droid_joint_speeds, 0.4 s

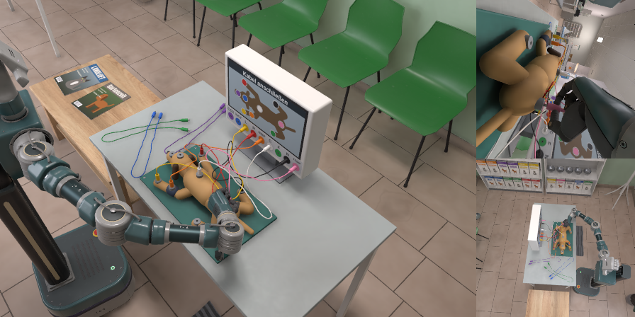R joints 82 72 -92 42 -13 95 10, 548 -489 125, 79 44 -43, -44 89 9, 2, tips 17 34 107, 19 57 108, 7 45 63, -10 43 56, -22 42 51. Torso joints 576. Base. Camera 146 -1198 1209, 35 58 -74, 86 -51 0

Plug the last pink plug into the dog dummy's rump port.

[-0.01, -0.02, 0.00, -0.03, 0.01, 0.01, -0.01, 1.00, 0.000, 0.013, -0.008, 0.002, -0.011, -0.008, 0.000, 0.000, 0.000, 0.000, 0.000, 0.000, 0.000, 0.000, 0.000, 0.000, 0.000, 0.000, 0.000]
